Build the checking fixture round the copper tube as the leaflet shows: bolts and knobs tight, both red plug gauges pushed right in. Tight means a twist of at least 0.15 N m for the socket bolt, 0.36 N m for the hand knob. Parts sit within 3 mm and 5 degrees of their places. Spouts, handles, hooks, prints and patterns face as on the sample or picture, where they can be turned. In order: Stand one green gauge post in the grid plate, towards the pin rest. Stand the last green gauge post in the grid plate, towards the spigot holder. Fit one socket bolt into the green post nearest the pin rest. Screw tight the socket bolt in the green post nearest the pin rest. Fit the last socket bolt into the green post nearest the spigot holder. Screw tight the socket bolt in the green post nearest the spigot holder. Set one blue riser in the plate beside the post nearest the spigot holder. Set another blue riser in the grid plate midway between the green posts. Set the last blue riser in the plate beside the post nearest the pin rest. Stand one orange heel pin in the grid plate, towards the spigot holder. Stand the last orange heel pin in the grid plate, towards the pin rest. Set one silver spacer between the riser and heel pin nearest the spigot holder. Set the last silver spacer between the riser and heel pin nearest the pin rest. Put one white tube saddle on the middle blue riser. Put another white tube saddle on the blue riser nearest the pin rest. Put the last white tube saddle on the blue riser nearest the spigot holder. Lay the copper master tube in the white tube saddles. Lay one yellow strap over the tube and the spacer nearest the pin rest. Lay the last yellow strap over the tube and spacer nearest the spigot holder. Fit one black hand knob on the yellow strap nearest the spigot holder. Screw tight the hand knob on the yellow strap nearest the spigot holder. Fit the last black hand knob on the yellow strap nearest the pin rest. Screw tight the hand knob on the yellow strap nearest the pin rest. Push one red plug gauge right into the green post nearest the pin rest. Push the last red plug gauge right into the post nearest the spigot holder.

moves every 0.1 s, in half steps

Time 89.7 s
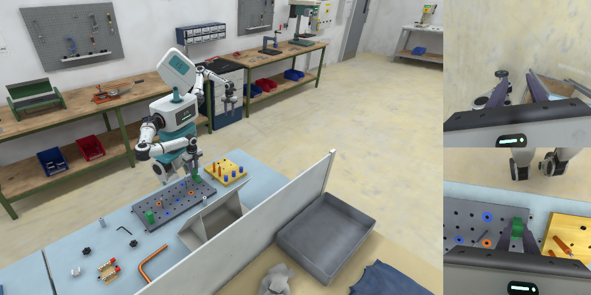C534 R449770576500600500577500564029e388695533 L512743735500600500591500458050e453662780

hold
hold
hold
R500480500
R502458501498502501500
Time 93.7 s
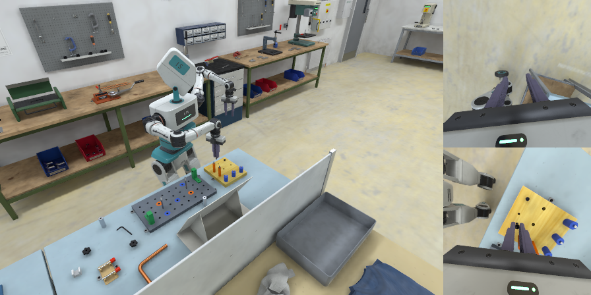C534 R484758607500600500588500452012e432687553 L512743735500600500591500458050e453662780

R433444419501492502500e414468439
R427460413501492502500
R424474410499490502500
R423482408499490502500
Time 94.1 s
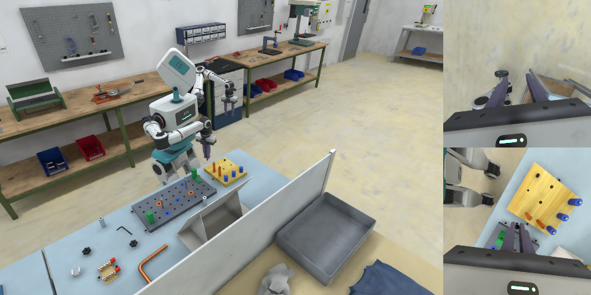C534 R469749589500600500591500458012e411683540 L512743735500600500591500458050e453662780

R423488406498490501500
R421492406499490502500
R421496406501492502500
R421498406501492502500e386510493
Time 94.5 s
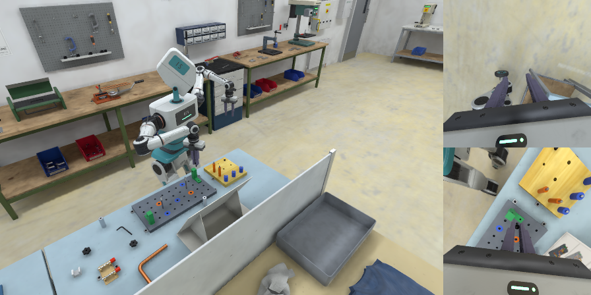C534 R454746571500600500593500464012e385686533 L512743735500600500591500458050e453662780

R421498406499490502500
R423498408498490501500
R423498408498490501500
R423498406499490502500
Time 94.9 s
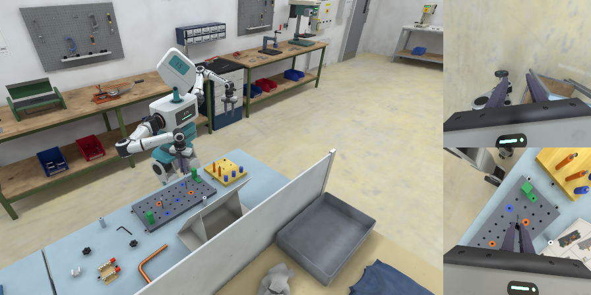C534 R435746548501600500596499472012e361690535 L512743735500600500591500458050e453662780

R423498408499490502500
R422500408498490501500
R423502408498490501500
R423504406498490501500
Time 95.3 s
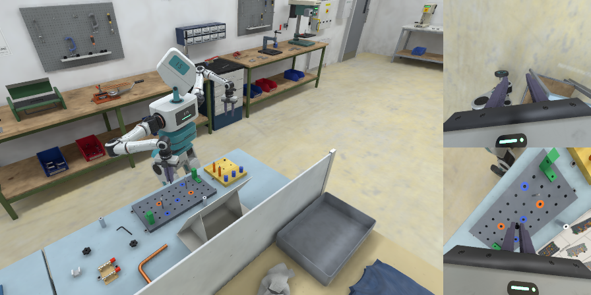C534 R417746527501600500598500479012e345693541 L512743735500600500591500458050e453662780

R423510408499490502500
R423516408499492502500
R426526409498492501500
R429538412498490501500
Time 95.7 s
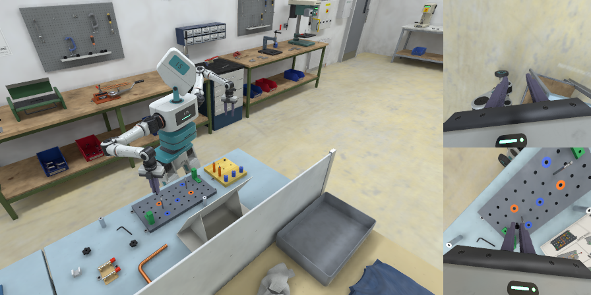C534 R400749507500600501599500486012e337695546 L512743735500600500591500458050e453662780

R438558422498490501500
R448576434498492501500
R467578457
R486570479
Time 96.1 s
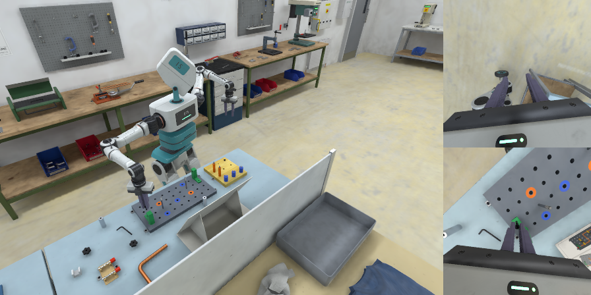C534 R389764493500600501600500491012e336695546 L512743735500600500591500458050e453662780

R498542492
R501514498
hold
hold
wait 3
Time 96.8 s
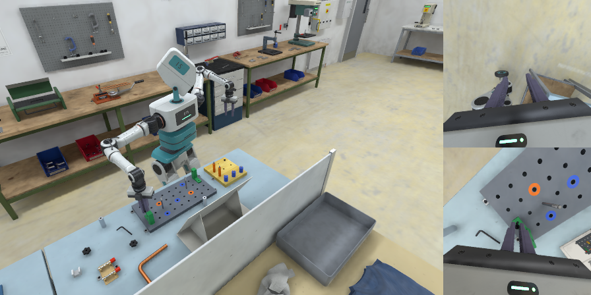C534 R388769492500600500600500491012e336695546 L512743735500600500591500458050e453662780

R502510501
R502520501
R502524499
R499524498
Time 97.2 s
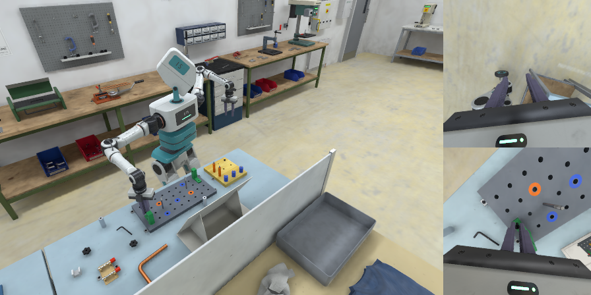C534 R389773492500600500600500491012e337695546 L512743735500600500591500458050e453662780

R500524500
R500522500
R500514500
hold
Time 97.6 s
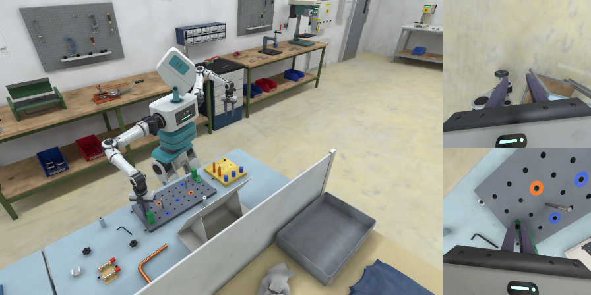C534 R389776492499600499600501491012e337695545 L512743735500600500591500458050e453662780

hold
R500504500499544498500
R502502499499590498500
R502500499499608498500
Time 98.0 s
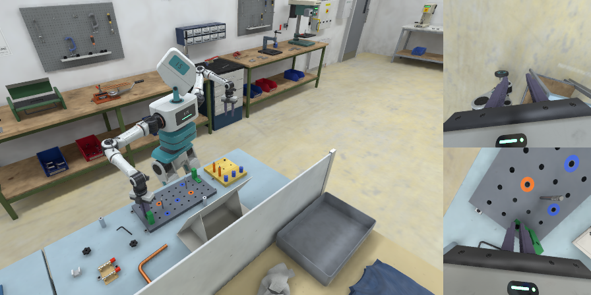C534 R388776492500600499595500469012e337695546 L512743735500600500591500458050e453662780

R502500499499610498500
R502500499499610498500
R502500499499608498500
R502500499499608498500
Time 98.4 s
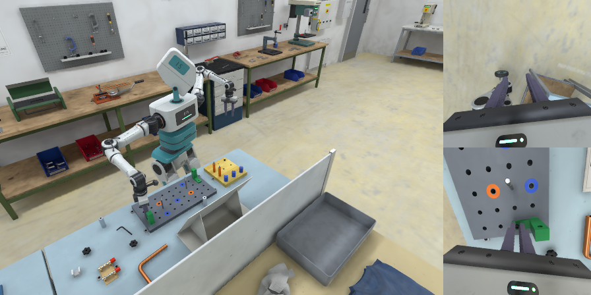C534 R389777492499600500532500405012e337695545 L512743735500600500591500458050e453662780

R502500499499608498500
R502500499499608498500
R502500499499608498500
R502500499500608500500
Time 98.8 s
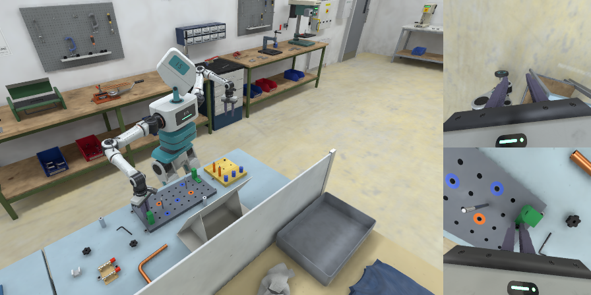C534 R389777492500600500462500408012e337695545 L512743735500600500591500458050e453662780

R502500499500608500500
R502500499499608498500
R502500499499608498500
R502500499500608500500
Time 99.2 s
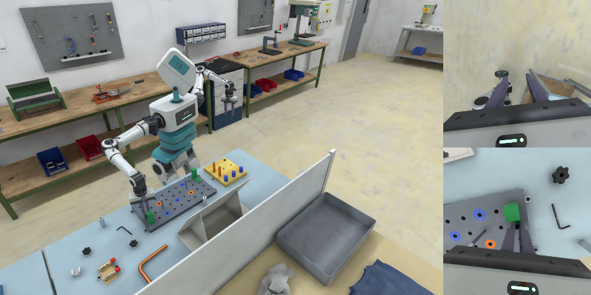C534 R389777492500600500403500475012e338695545 L512743735500600500591500458050e453662780

R502500499500610500500
R502500499500610500500
R500500500500608500500
R500500500500608500500
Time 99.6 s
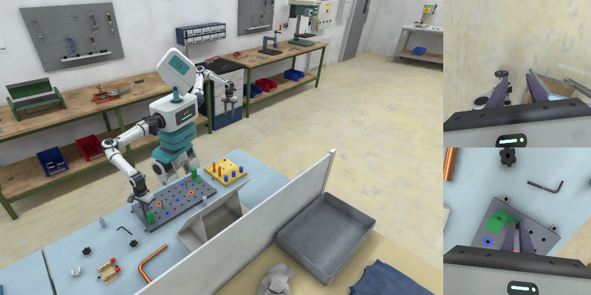C534 R388777492500600500416500554012e338695545 L512743735500600500591500458050e453662780

R500500500500608500500
R500500500500608500500
R500500500500608500500
R500500500500608500500
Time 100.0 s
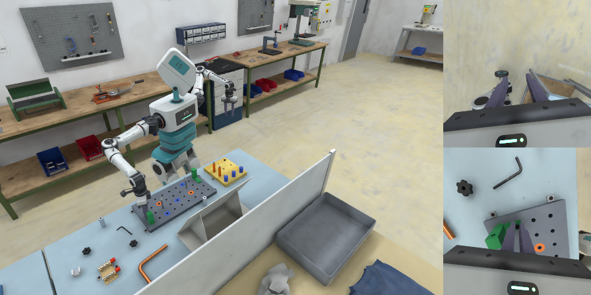C534 R388777492500600500472500596012e337695546 L512743735500600500591500458050e453662780

R500500500500602500500e500504500
R500500500500564500500
R500500500500522500500
hold
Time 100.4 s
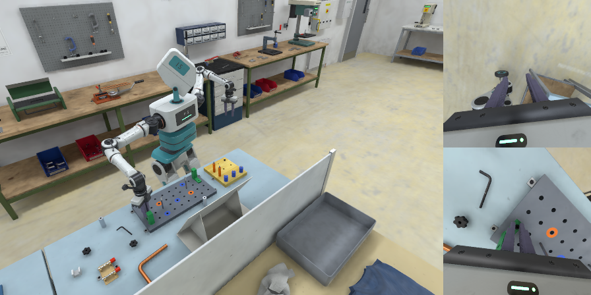C534 R389777492501600500531500595012e337695546 L512743735500600500591500458050e453662780

hold
R500500500500500500510
R500500500500500500508
hold
hold
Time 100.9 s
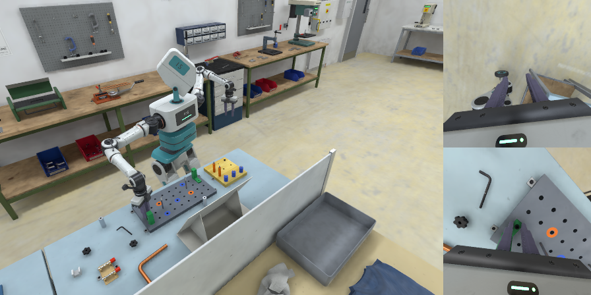C534 R389777492501600500531500595022e337695546 L512743735500600500591500458050e453662780

R500500500500492500500
R500500500500452500500
R500500500500408500500
R500500500500388500500
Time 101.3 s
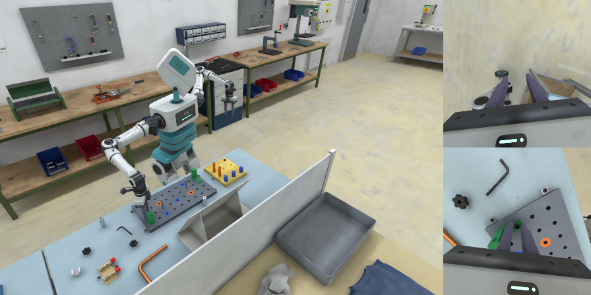C534 R389777492501600500485500599022e337695546 L512743735500600500591500458050e453662780

R500500500498386501500
R500500500498386501500
R500498500500386500500
R500498500500386500500
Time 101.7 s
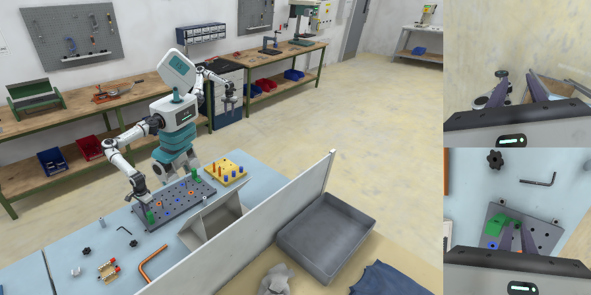C534 R389776492500600500421500561020e337695546 L512743735500600500591500458050e453662780

R500500500500384500500
R500498500498384501500
R502498499498386501500
R500500500500386500500
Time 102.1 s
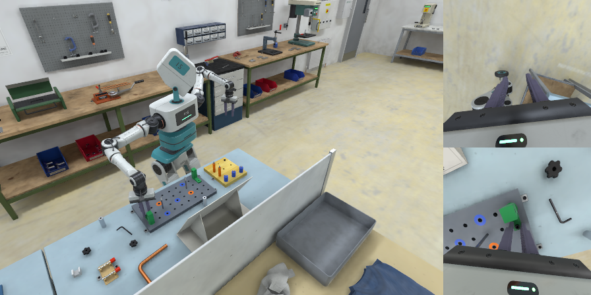C534 R389776492500600499405500468020e337695546 L512743735500600500591500458050e453662780

R500502500500386500500
R500500500500386500500
R500500500500384500500
R500500500500384500500
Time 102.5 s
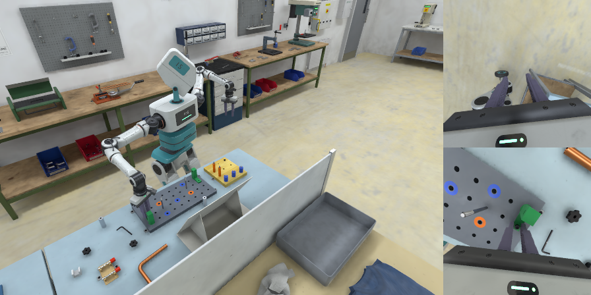C534 R389776492500600500463500407020e337695546 L512743735500600500591500458050e453662780

R500500500500386500500
R500500500500386500500
R500500500500386500500
R500500500500386500500
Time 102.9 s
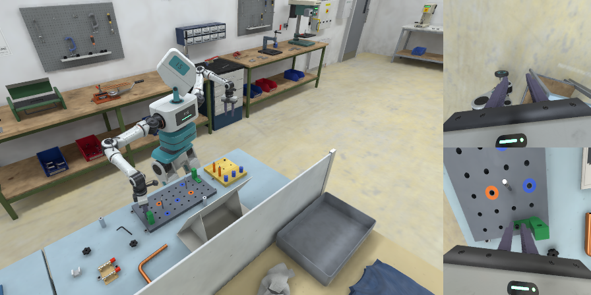C534 R389776492500600500537500407020e337694546 L512743735500600500591500458050e453662780

R500500500500384500500
R500500500498384501500
R500500500498386501500
R499500498501386502500
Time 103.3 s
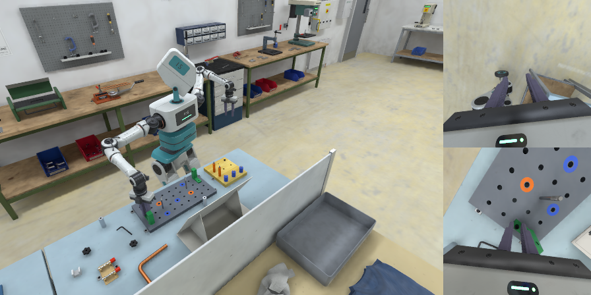C534 R389776492500600500598500479020e337694546 L512743735500600500591500458050e453662780

R499500498501394502480
R500500500500434500500
R500500500500476500500
hold
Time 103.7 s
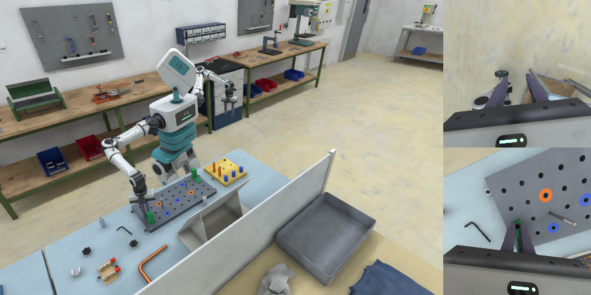C534 R389776492500600500598500520012e337694545 L512743735500600500591500458050e453662780

R501500502500508500500
R501500502500550500500
R501500502500592500500
R501500502500610500500
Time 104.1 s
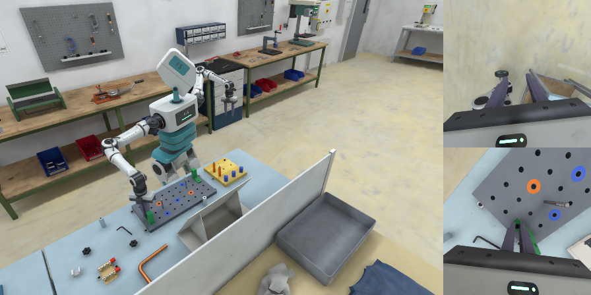C534 R388776492500600500596500474012e337694545 L512743735500600500591500458050e453662780

R502500501500614500500e500508500 Le500498500
R502500501499614498500
R502500501499622498500
R502500501499618498500
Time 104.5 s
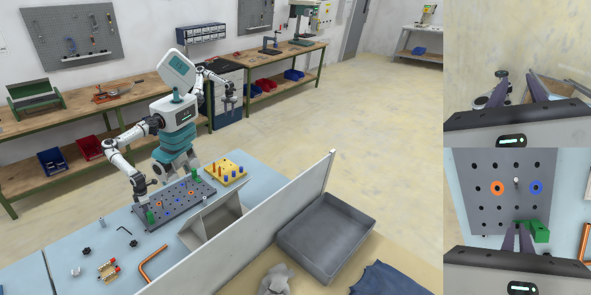C534 R388776492499600500542500409012e337695546 L512743735500600500591500458050e453662779

R502500499499614498500
R502500499499614498500
R502500499499616498500
R504500499499616498500
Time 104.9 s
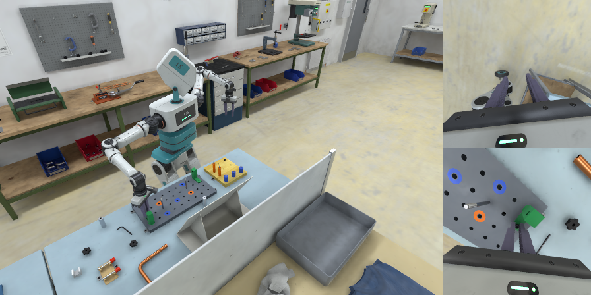C534 R388776492500600500468500405012e337695545 L512743735500600500591500458050e453662779

R504500499499614498500
R502500499499614498500
R502500499499616498500
R501500498500616500500
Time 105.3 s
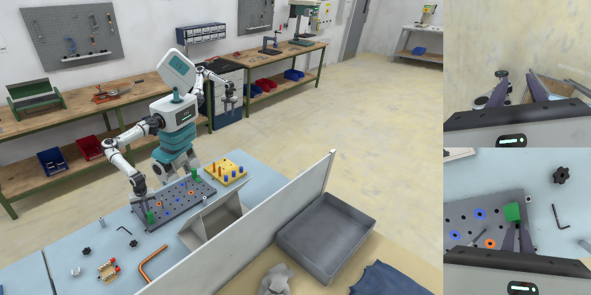C534 R388776492500600500403500474012e337695546 L512743735500600500591500458050e453662779

R501500498500614500500
R501500498498614501500
R501500498498616501500
R501500498498616501500
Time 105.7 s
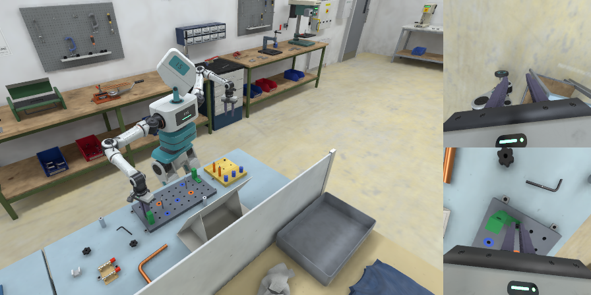C534 R389777492500600500418500558012e338695545 L512743735500600500591500458050e453662779

R501500498500614500500
R499500498500614500500
R499500498498614501500
R499500498498616501500
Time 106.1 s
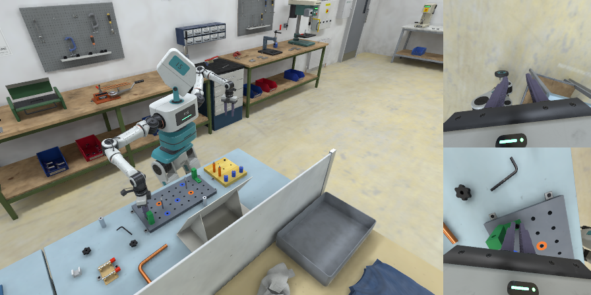C534 R389777492500600500480500598012e338695545 L512743735500600500591500458050e453662779

R499500498500608500500
R500500500500566500500
R500500500500524500500
hold
